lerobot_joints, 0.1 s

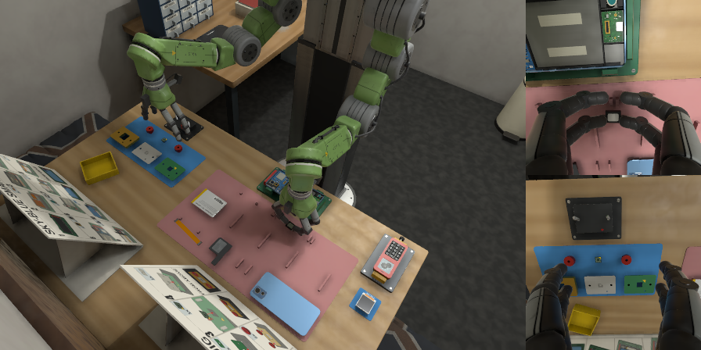R joints 14 -31 80 66 116 153 12, 426 -285 106, 0 0 -100, 0 100 0, 126, tips 18 -74 147, 18 74 147, -18 74 147, -18 -74 147. L joints 2 -21 47 85 58 -145 -39, 426 207 26, 0 0 -100, 8 100 0, 13, tips 19 16 130, 18 -14 130, -18 -16 131, -18 16 131. Torso joints 688. Base. Camera 894 444 889, -50 -37 -79, -61 79 1
{"right_j1.pos": 14.2, "right_j2.pos": -31.2, "right_j3.pos": 79.6, "right_j4.pos": 66.3, "right_j5.pos": 115.7, "right_j6.pos": 152.9, "right_j7.pos": 11.6, "right_grip.pos": 100, "right_thumb_x.pos": 18.4, "right_thumb_y.pos": -73.8, "right_thumb_z.pos": 146.7, "right_index_x.pos": 18.4, "right_index_y.pos": 73.7, "right_index_z.pos": 146.7, "right_middle_x.pos": -18.4, "right_middle_y.pos": 73.7, "right_middle_z.pos": 146.7, "right_ring_x.pos": -18.4, "right_ring_y.pos": -73.7, "right_ring_z.pos": 146.7, "left_j1.pos": 1.5, "left_j2.pos": -20.6, "left_j3.pos": 46.8, "left_j4.pos": 85.2, "left_j5.pos": 57.7, "left_j6.pos": -145.0, "left_j7.pos": -38.6, "left_grip.pos": 11, "left_thumb_x.pos": 18.7, "left_thumb_y.pos": 15.5, "left_thumb_z.pos": 130.1, "left_index_x.pos": 18.4, "left_index_y.pos": -13.9, "left_index_z.pos": 129.6, "left_middle_x.pos": -18.4, "left_middle_y.pos": -16.2, "left_middle_z.pos": 130.8, "left_ring_x.pos": -18.4, "left_ring_y.pos": 16.3, "left_ring_z.pos": 130.8, "t1.pos": 688.3, "forward.pos": 0.0, "left.pos": 0.0, "turn_left.pos": 0.0}

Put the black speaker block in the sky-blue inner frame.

{"right_j1.pos": 14.2, "right_j2.pos": -31.4, "right_j3.pos": 79.6, "right_j4.pos": 66.4, "right_j5.pos": 115.7, "right_j6.pos": 152.9, "right_j7.pos": 11.5, "right_grip.pos": 100, "right_thumb_x.pos": 18.4, "right_thumb_y.pos": -73.8, "right_thumb_z.pos": 146.7, "right_index_x.pos": 18.4, "right_index_y.pos": 73.6, "right_index_z.pos": 146.7, "right_middle_x.pos": -18.4, "right_middle_y.pos": 73.6, "right_middle_z.pos": 146.7, "right_ring_x.pos": -18.4, "right_ring_y.pos": -73.6, "right_ring_z.pos": 146.7, "left_j1.pos": 2.1, "left_j2.pos": -29.4, "left_j3.pos": 52.5, "left_j4.pos": 89.9, "left_j5.pos": 60.7, "left_j6.pos": -148.7, "left_j7.pos": -34.4, "left_grip.pos": 11, "left_thumb_x.pos": 18.7, "left_thumb_y.pos": 15.4, "left_thumb_z.pos": 130.1, "left_index_x.pos": 18.4, "left_index_y.pos": -14.5, "left_index_z.pos": 129.5, "left_middle_x.pos": -18.4, "left_middle_y.pos": -14.9, "left_middle_z.pos": 130.0, "left_ring_x.pos": -18.4, "left_ring_y.pos": 15.0, "left_ring_z.pos": 130.0, "t1.pos": 688.3, "forward.pos": -0.1, "left.pos": 0.0, "turn_left.pos": 0.0}
